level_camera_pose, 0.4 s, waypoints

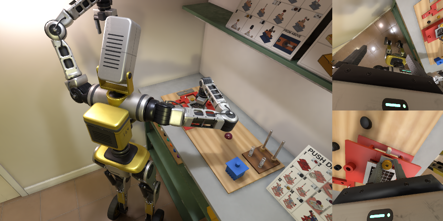R 226 859 971, 0 100 0, -53 0 -85, 32. L -307 420 1105, 0 100 0, 93 0 -36, 110. Base. Camera 987, 0 66 75, 100 0 0
R556715493500600500447500415032 L423605526500600500593500464110 B500500500

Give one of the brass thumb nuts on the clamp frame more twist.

R556709494500600500470500405036
